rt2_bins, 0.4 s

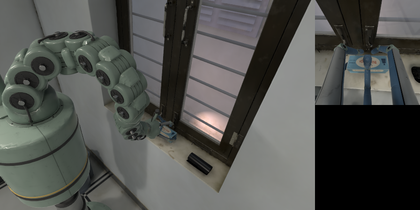R 528 -176 74, 82 5 -57, -43 -61 -66, 82, tips 0 -30 191, 28 -9 191, 43 59 196, 23 -32 115, -67 -22 196. Camera -67 -620 793, 60 52 -61, 68 -73 5

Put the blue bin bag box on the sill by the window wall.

0 126 196 130 128 136 125 161 128 128 128 128 128 128 128 128 128 128 128 128 128 128 128
